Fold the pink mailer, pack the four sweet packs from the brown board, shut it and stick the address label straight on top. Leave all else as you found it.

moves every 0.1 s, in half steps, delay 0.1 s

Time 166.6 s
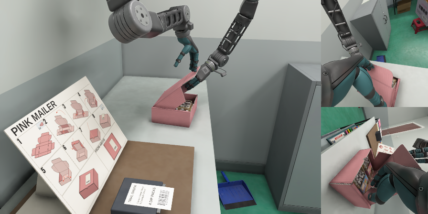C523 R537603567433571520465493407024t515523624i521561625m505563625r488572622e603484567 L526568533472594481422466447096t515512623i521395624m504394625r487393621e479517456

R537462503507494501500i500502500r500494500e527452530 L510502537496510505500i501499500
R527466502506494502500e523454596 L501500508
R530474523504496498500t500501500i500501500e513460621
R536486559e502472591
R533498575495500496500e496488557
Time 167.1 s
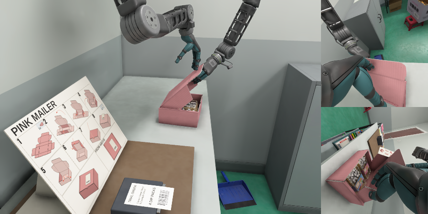C523 R546595571433571520469498405021t515529624i521564625m504565625r488565622e608473587 L528568541468593481420463453096t515512623i521395625m504394625r487393621e481517462

R525510569491502492500
R523518551485506487500
R521526534479508482500 L500500500
R522532524477508478500
R520532522477510478500
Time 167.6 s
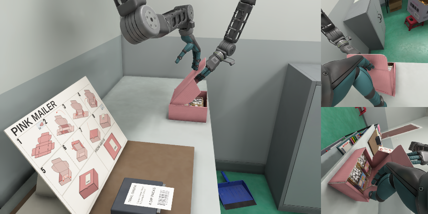C523 R553599584442580513465489407021t515529624i521564625m504565625r488565622e604475597 L528568541468593481420463453096t515512623i522395625m504394625r487393621e481518462

R520532522475510476500
R520534522475508476500
R520534522475508476500
R522534521475510476500
R520532522475510476500
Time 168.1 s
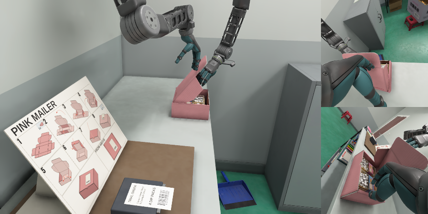C523 R559609590460592498453478415021t515529624i521565625m504565625r488565622e598483604 L528568541468593481420463453096t515512623i522395625m504394625r487393621e481518462

R519534521477508478500
R520534522477508478500
R520536522475510476500
R514532517480508480500t504499501
hold
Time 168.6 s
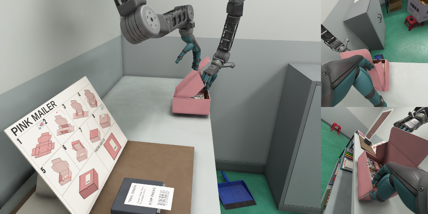C523 R565617595477595480441470425021t514529624i520565625m504565625r488567622e589493607 L528568541468593481420463453096t515512623i522395625m504394625r487393621e481518462

R503512503498502493500i501499500
R500512497i501498500r500496499
Rr500495499
Ri501497500r500494499
R500510500r500493499
hold
R500510500i500499500r500498500
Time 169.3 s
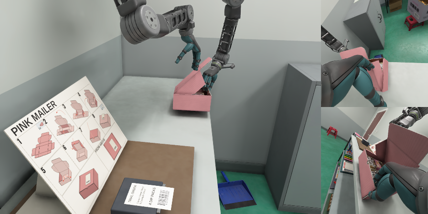C523 R566617595479595478440469426022t515528625i521565626m504565625r487568622e589493607 L528568541468593481420463453096t515512623i522395625m504394625r487393621e481518462

Rt507504500i500507501m499502501r500498500
Rt532518495i502528499m499512503r500503501
Rt548536481i504556488m499545502r498523503
Rt543552465i505565475m500574486r497553493
Rt515557456m501568477r496566479
Rt491544464i502520486r497546478
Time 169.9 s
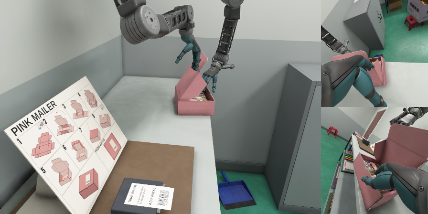C523 R566619596480596478439471426041t569570601i525627611m503624624r485607622e588494607 L528568541468593481420463453096t515512623i522395625m504394625r487393621e481518462

Rt488522482i501509491m501514489r499521485
Rt491508495i501506494m500507493r500507493
Rt496502500m500505495r500506493
Rm500504496
Rt498501500
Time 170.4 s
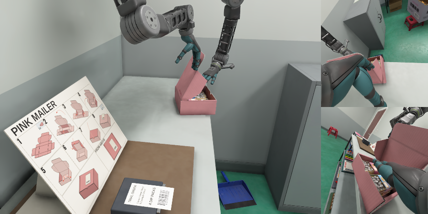C523 R566618595481596478439471426029t557603575i527643597m504652603r483643599e588494607 L528568541468593481420463453096t515512623i522395625m504394625r487393621e481518462

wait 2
Rt501500500
hold
Rt499500500
Rt497501500
hold
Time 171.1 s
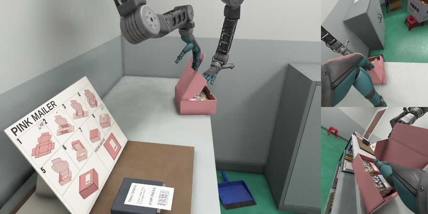C523 R566618595481596478439471426030t557603575i527643597m504653602r483644597e588494607 L528568541468593481420463453096t515512623i522395625m504394625r487393621e481518462

Rt496502500
Rt501500500
hold
Rt499500500
Rt502499500
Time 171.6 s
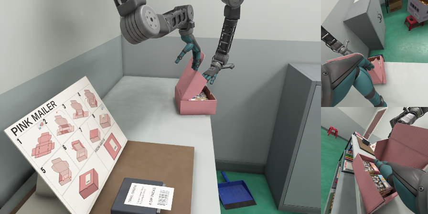C523 R566618595481596478439471426029t555604575i527643597m504653602r483644597e588494607 L528568541468593481420463453096t515512623i522395625m504394625r487393621e481518462

Rt501500500
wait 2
Rt501500500
Rt501500500
hold
Rt498501500
Rt499500500
hold
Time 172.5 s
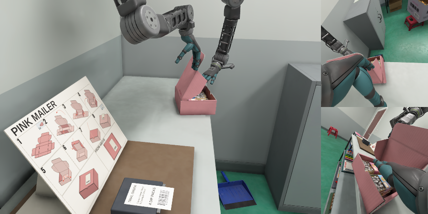C523 R566618595481596478439471426030t556604574i527643597m504653602r483645597e588494607 L528568541468593481420463453096t515512623i522395625m504394625r487393621e481518462

hold
hold
hold
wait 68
R502470510502496501500
R504444520505492504500
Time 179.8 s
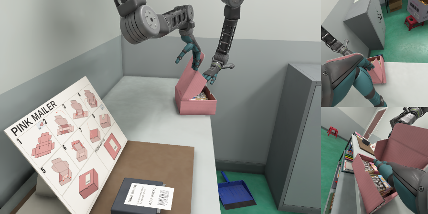C523 R566618595481596478439471426030t556604574i527643597m504653602r483644597e590492608 L528568541468593481420463453096t515512623i522395625m504394625r487393621e481518462

R505452525509482508500
R496478517512474513500
R491492513515472516500
R496492517517472514500
R497492519515472513500
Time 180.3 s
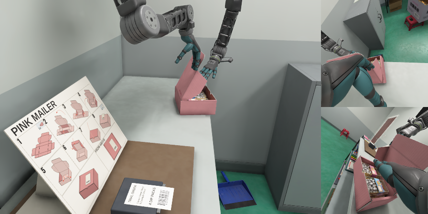C523 R565609601475596484458475413030t556604574i527643597m504653602r483645597e592483614 L528568541468593481420463453096t515512623i522395625m504394625r487393621e481518462

R494492516515472513500
R494494516517470514500
R496492517517470514500
R496492517517472514500
R496492517515472513500
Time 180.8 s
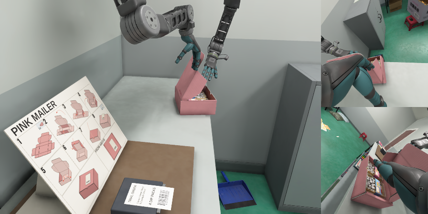C523 R564607606467594491486486402030t556604574i527643597m504653602r483645597e592478618 L528568541468593481420463453096t515512623i522395625m504394625r487393621e481518462

R496492517515472513500
R494494516515474513500
R498496509509484508500
hold
hold
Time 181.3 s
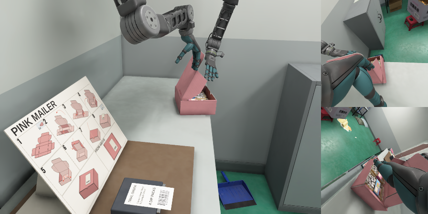C523 R563606610460591494508497400030t556604574i527643597m504653602r483645597e592476620 L528568541468593481420463453096t515512623i522395625m504394625r487393621e481518462

R498500499500500500500
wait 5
Rt512491505i499495506m500497503r500500501
Rt523465522i497487513m500488511r501494507
Rt512435540i495471523m500473519r503481516
Rt476412545i495471520m500461519r504476518
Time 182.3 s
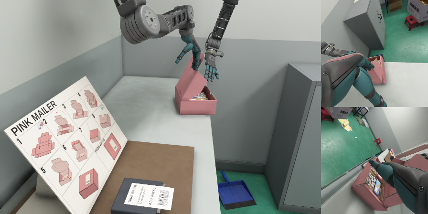C523 R562606609460591494508497400046t577574594i524630610m504641613r484638605e592476620 L528568541468593481420463453096t515512623i522395625m504394625r487393621e481518462

Rt445416530m500469512r503475515
Rt449448512i499487506r502483508
Rt471471499m500492501r501486506
Rr501492503
Rt492494498
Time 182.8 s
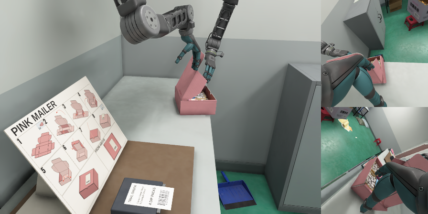C523 R562606609459591494508497400096t521490624i521606624m504608625r487608621e592476620 L528568541468593481420463453096t515512623i522395625m504394625r487393621e481518462

Rt494498499
hold
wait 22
R500502500t500506501i500497501m500496500r500496500
R497504500t500517501i500488501m500487500r500488500
R497506500t499517501r500488500
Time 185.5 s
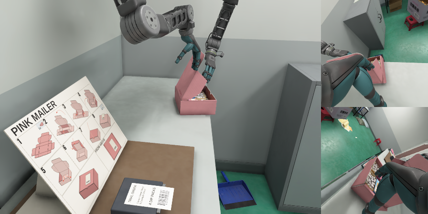C523 R562606609460591494508497400096t516491624i521604625m504605625r488604622e592476620 L528568541468593481420463453096t515512623i522395625m504394625r487393621e481518462

R497504500t499514500i500488500m500488500r500489500
R497504500t500511500i500489500m500488500r500488500
R497504500t500507500i500488500m500488500r500488500
R497506500t500506500i500499500m499500500r500494500
Rt501516499i500495500m500498500r500496500
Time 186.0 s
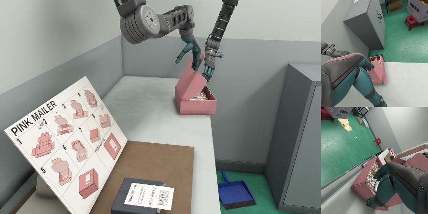C523 R561607609459591494508497400057t515512624i521583626m504584625r488584622e592477619 L528568541468593481420463453096t515512623i522395625m504394625r487393621e481518462

R497504500t500504500i500497500m500498500r500497500
R496504499t501513498i500489499m500492499
R496506499t500495501i500499500m500499500
R497506500t500493501i500501500m500498500
R497504500
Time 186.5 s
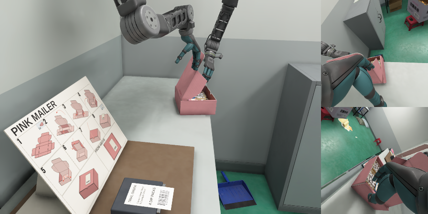C523 R561608609459591494508497400044t516521624i521578625m504582625r488581622e591479619 L528568541468593481420463453096t515512623i522395625m504394625r487393621e481518462

R497504500i500501500
R498504499
R498504499
R497504500
R497506500t500506500i500494500m500494500r500494500
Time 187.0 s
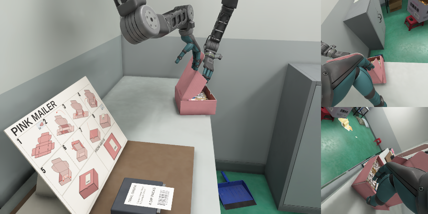C523 R560609609460591494508497400052t515514625i521580625m504581625r488581622e591480618 L528568541468593481420463453096t515512623i522395625m504394625r487393621e481518462

R494512498t500512500i500488500m500488500r500488500
R492520494i500488500m500488500r500488500
R492522494t500505499i500497500m500499500r500494500
R494522495t501515496i500492498m500496499r500497500
R493522496t500505499i500496500m500498500
